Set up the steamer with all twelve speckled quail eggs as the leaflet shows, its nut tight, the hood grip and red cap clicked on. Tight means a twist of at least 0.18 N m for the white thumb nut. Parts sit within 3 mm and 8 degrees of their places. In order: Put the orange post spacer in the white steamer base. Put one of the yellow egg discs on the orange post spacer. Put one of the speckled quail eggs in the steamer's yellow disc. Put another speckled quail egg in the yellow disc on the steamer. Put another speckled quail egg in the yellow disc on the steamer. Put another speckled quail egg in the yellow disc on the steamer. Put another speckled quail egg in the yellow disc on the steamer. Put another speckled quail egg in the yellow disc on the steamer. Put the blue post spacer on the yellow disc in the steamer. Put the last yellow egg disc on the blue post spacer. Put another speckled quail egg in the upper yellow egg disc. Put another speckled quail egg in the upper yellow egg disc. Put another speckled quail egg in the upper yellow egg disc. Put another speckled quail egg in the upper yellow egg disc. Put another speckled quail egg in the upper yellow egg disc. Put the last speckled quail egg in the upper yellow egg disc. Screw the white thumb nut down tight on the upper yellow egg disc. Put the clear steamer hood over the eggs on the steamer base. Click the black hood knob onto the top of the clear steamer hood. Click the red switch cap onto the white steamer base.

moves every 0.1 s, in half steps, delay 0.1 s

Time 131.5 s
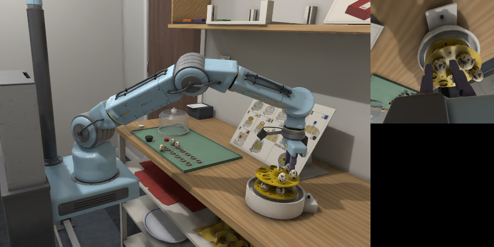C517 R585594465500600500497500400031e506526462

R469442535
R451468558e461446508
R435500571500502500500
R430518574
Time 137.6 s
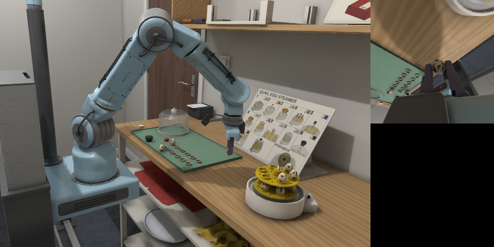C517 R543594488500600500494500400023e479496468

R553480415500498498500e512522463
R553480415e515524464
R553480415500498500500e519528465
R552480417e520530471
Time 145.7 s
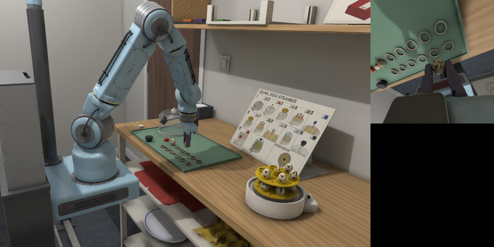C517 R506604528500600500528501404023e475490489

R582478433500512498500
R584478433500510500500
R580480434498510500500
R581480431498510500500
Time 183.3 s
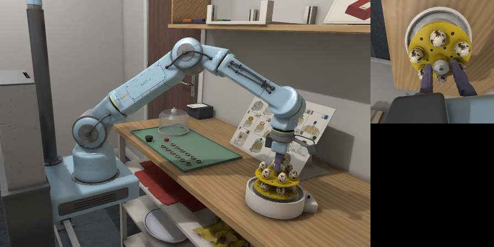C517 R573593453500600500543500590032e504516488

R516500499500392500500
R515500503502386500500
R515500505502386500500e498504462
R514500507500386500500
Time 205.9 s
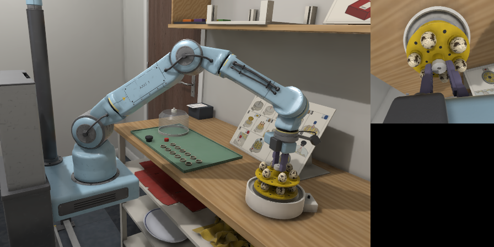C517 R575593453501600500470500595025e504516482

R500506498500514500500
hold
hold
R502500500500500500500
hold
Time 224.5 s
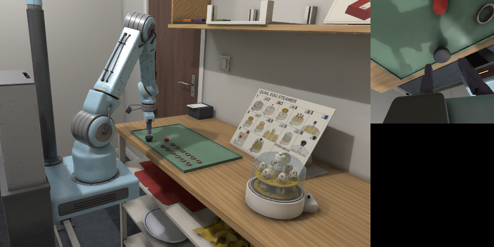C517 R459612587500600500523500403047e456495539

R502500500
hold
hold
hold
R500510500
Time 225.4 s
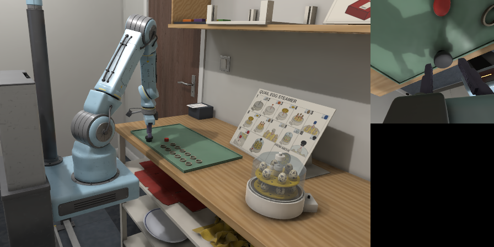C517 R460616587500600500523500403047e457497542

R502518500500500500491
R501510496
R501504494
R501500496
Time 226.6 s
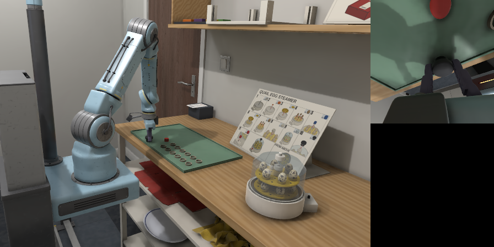C517 R460621586500600500523500403036e458499545

R503462495
R523454475
R545458453
R564462435500502500500
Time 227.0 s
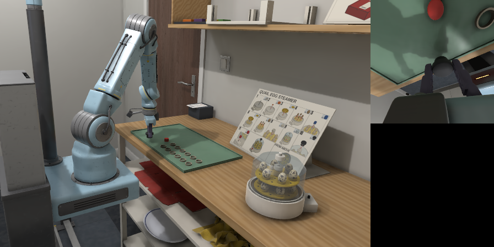C517 R462614584500600500523500403036e458495538

R566470427e523476428
R570474424498502500500e521480428
R573472423500504500500
R572472423
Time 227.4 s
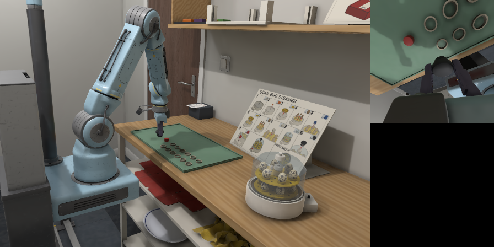C517 R476607568500600500522500402036e462490523

R572472425500502500500
R570474426498502500500
R572474423
R573472423500502500500
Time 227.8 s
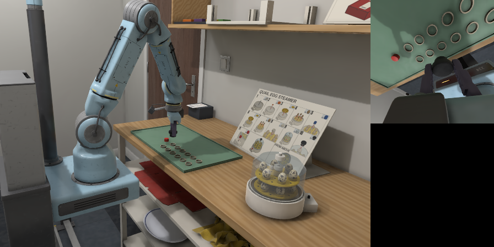C517 R491601551500600500520500402036e463486509

R572472425500504500500
R572474423
R572474423500502500500
R572474423500502500500
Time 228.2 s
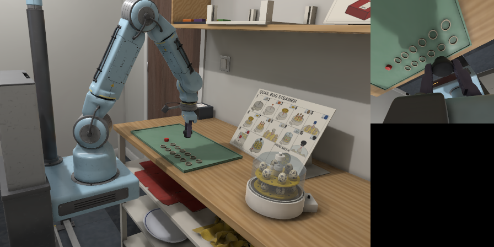C517 R507595534500600500518500402036e463485499

R572474423500504498500
R572474425e516506462
R572472425500502500500
R573472421500502500500
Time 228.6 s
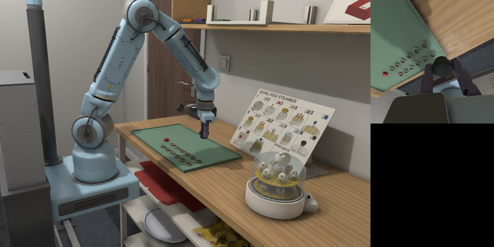C517 R522589518500600500516500401036e465486491

R570474426500502500500
R572474425500504500500
R572474423
R570474424
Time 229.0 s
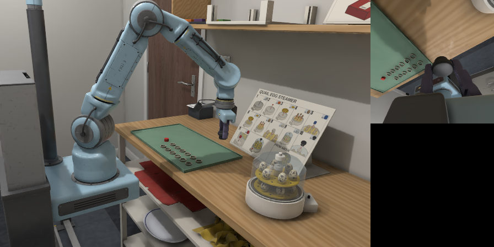C517 R538583501500600500514501401036e471489484

R572474423500502498500
R572474425500504500500
R570474426
R573474421500502500500e545538464
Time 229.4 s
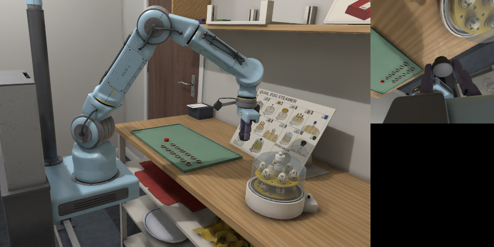C517 R553577484500600501513501401036e478494478

R570476424500502498500e546542466
R568478426500504498500e547546470
R562486436
R542506456
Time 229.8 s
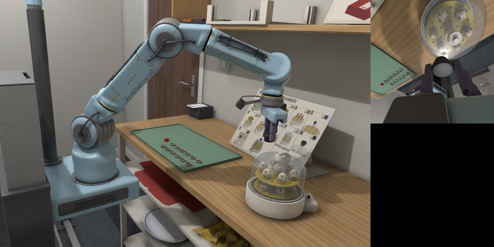C517 R568571467500600500511500401036e489503470

R520522477
R505518495
R500508500
hold
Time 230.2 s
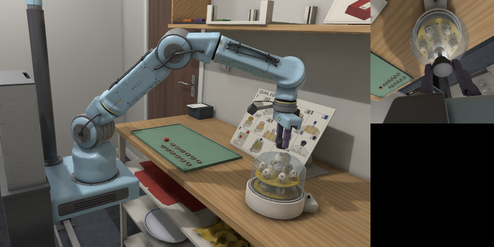C517 R574574461500600500511500401036e494509468

hold
R500510502
R500520500
R500524500
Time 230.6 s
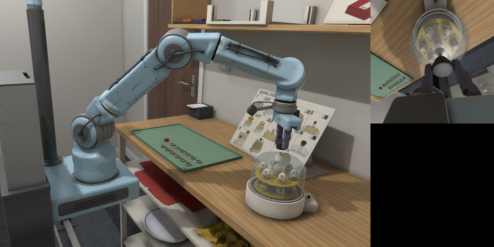C517 R574575461500600500511500401036e494509468

R500522500
R500520500
R500522500
R500524500
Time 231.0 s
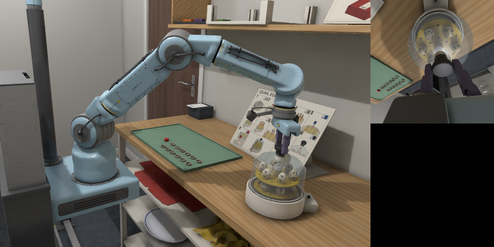C517 R574580461501600500511500401036e495510467

R500522500
R500522500
R498520500
R498514500
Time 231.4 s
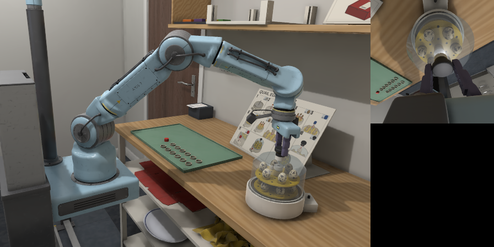C517 R574580461501600499511499401036e495510467

R498506500
R498498500
R498492500
R498490500
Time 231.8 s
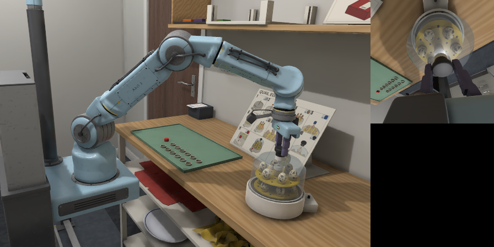C517 R574580461500600500511500401036e495510467

hold
R500498500
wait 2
R500504500
R500506500500500500510
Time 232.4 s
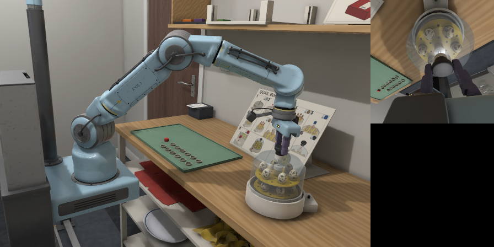C517 R574579461500600500511500401036e495510467

R500506500500500500506
hold
hold
R500500500498500500504
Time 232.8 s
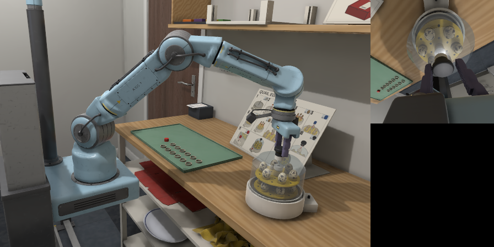C517 R574580461500600500511500401042e495510467

R500500502
R499500504
hold
R500500500
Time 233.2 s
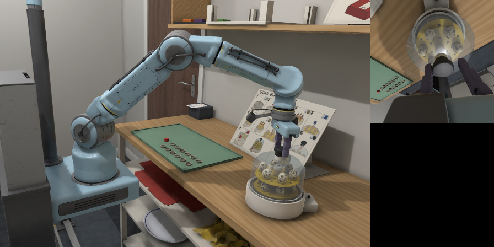C517 R574580461500600499511499401046e495510468

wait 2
R500482500
R497462503500502500500
R486448519500508498500
R473448538501514496500
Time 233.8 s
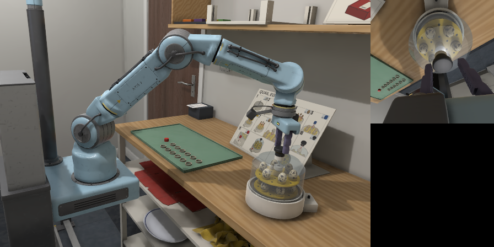C517 R573576462500600500510500401046e494508469

R458476562501522494500
R447510577499528494500
R440530584499530494500e450456535
R442532582498530492500
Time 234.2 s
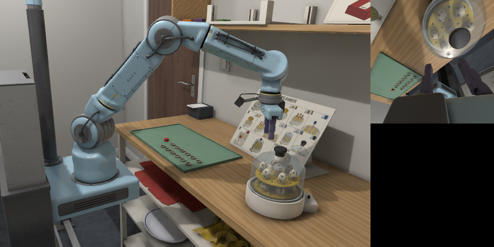C517 R565571474504600499494499400046e485499475

R441532578500532492500
R440532582500532492500
R441530580499530494500
R442530582497530495500
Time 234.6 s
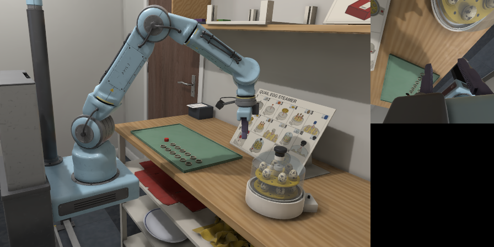C517 R552578492510599497471500404046e475491484

R440532582494532493500
R440532580494532493492
R440532580497530495500
R441532580497530495486
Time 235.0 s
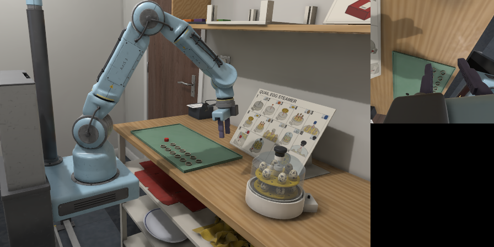C517 R540585509514599491450499414044e469488496

R441532578494530493500
R441532578494532493500e491504551
R440532580495532495500
R440532580495532495500
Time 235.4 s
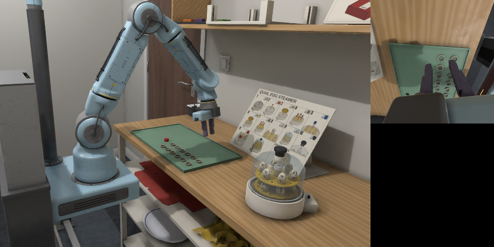C517 R525593529516597483429500429030e465488511

R439532579493530495500
R438532581493532495500
R440532580493532495500
R441532578495530497500
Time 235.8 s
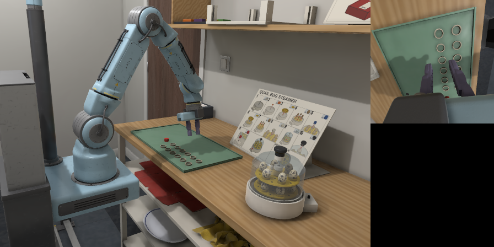C517 R514599545515596476416499445030e464490522

R439532579493530497500
R438532581493530497500
R440532580493530497500e496536566
R441532576493530497500
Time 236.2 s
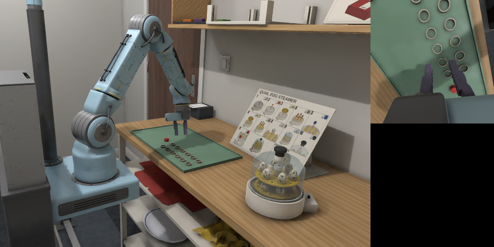C517 R499607565511594467405500469030e462499541

R442530574492528500500
R444528571494526499500
R458522554496520499500
R473514535498514498500
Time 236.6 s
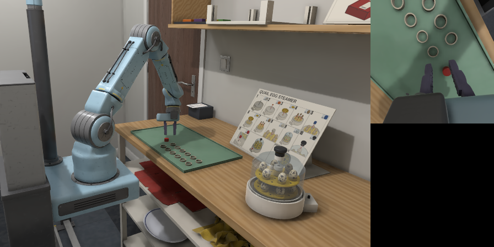C517 R488613579505592461401500487030e460505551

R487506517498508500500
hold
hold
hold
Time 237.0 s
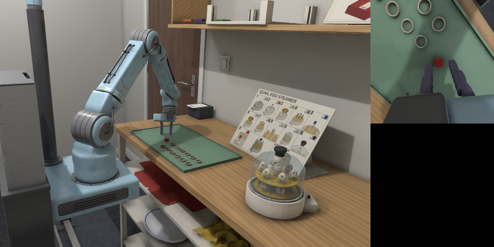C517 R485615584502591459400500494030e459508556

R500516498
R501530496
R502534498
R500526500502500500492
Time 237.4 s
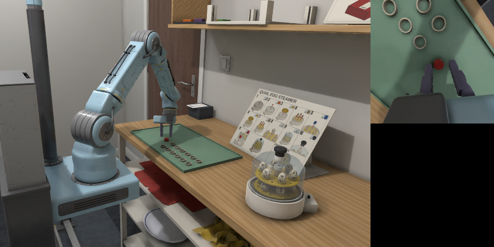C517 R485619583502591459400500494030e460511558

R498516500
R496504499
R496500499
hold
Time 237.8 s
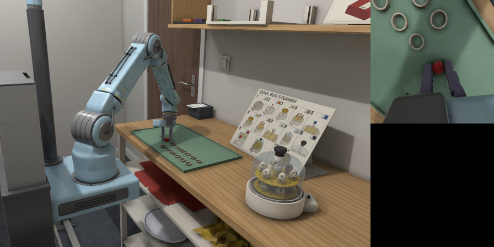C517 R484622583502591460400500494022e460512558

hold
R500498500498500500491
hold
R500500500
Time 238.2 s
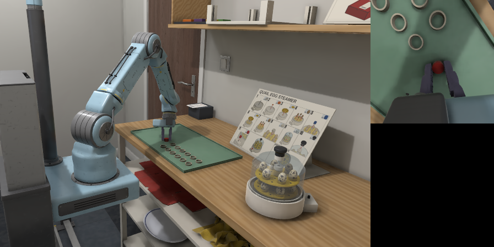C517 R484621583502591459400500494021e460512558

hold
hold
R500500500500500500490
hold
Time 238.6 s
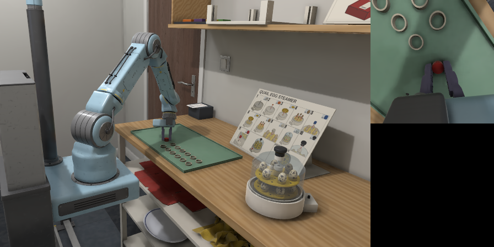C517 R484621583502591459400500494020e460512559

hold
R500482500
R500466500
R500458500
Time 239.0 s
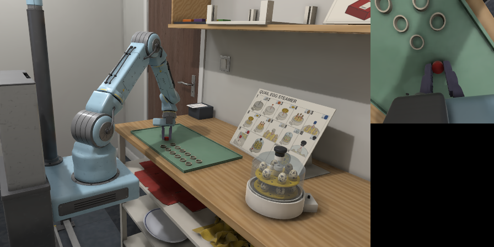C517 R484619583502591459400500494020e459511558

R500464500
R500478500
hold
hold
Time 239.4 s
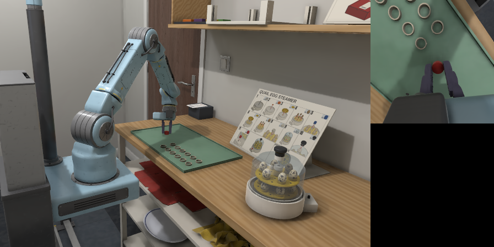C517 R484613583502591459400500494020e458507555

B500499500
B500493500
B500482500
B500468500
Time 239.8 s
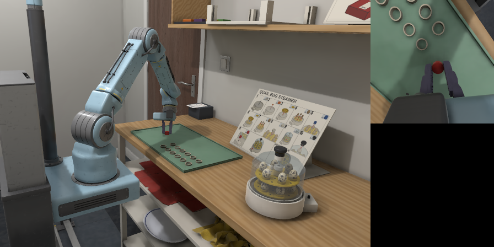C517 R485613582502591459400500494020e458507554

B499456500
B499447500
B500443500
R500500502 B500440500
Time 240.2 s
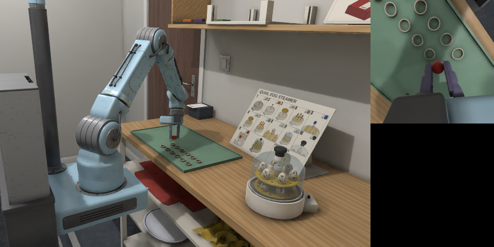C517 R496613565502591459400500494020e467507539

B500440500
B500444500
B500453500
B500462500
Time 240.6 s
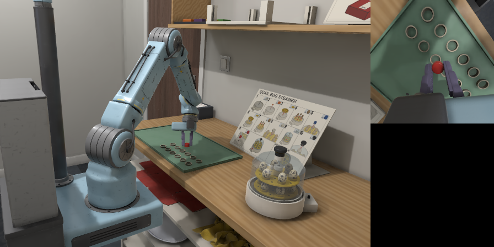C517 R510613544502591459400500494020e482507518

B500473500
B500486500
hold
hold
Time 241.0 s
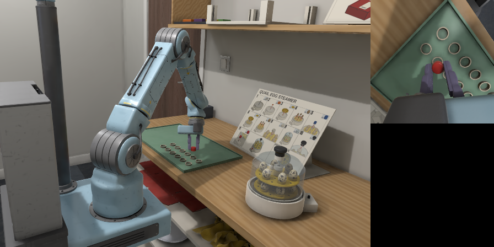C517 R515613536502591459400500494020e489507507

hold
hold
hold
R515496495500506500500
R534490487500512500500
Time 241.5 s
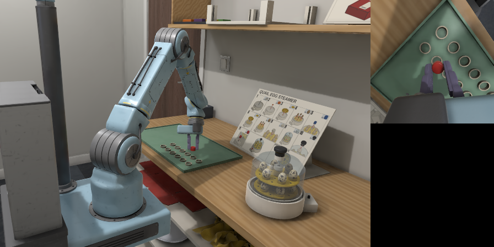C517 R515613536502591459400500495020e489507507

R557482478500522500500
R573476470500530500500
R587472465500534500500
R590472460500534500500
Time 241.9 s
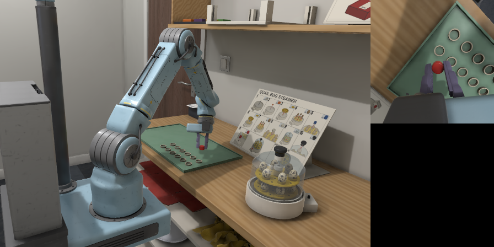C517 R526609532496591459400500510020e494507504

R587472459500534500500
R586472455500534500500
R585472449500534500500e549508469
R582474446498534498500e548510467
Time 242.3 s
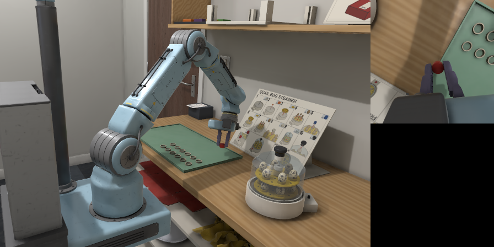C517 R545603522485591462406499535020e503508499

R582472442498534498500
R577472440500532500500
R574472437500534500500
R572474435500534500500
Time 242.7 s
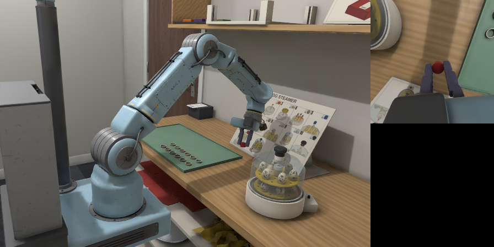C517 R564596508475591467420500560020e515511490

R571472432500534500500
R565472429500534500500
R562472425500536500500
R559470424500538500500
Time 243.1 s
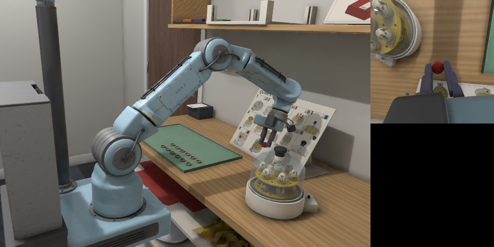C517 R579590493467591475438500579020e524515482

R557468420500538500500
R552470419500536500500
R548468418500538500500e537518443
R543468415498542500500e536520439
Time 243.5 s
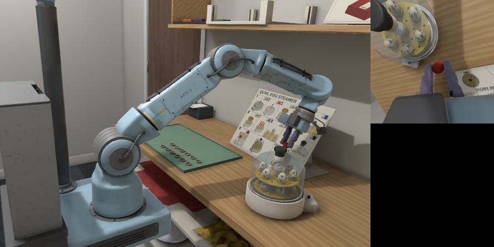C517 R590583478462591484460499592020e531518474

R539472414500548500500
R534486419500548500500
R528520433500534500500
R520560449500520500500
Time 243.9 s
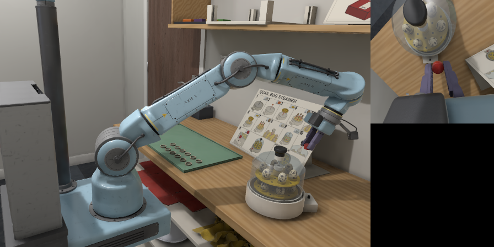C517 R598578459459591498493499600020e538523461

R509586476500510500500
R502600491
R500598500
R500590502
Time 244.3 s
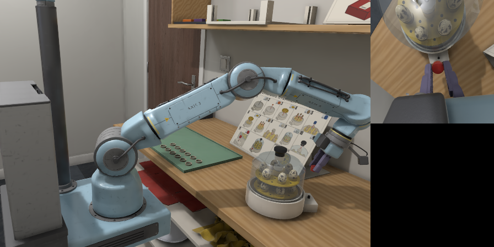C517 R601597452458591502503500600020e544532459

R500568500
R500544500
R500522500
hold
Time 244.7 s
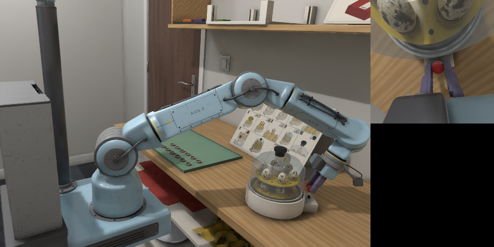C517 R601610452459591502503500600020e546536460

hold
hold
hold
R502508502
R505518503
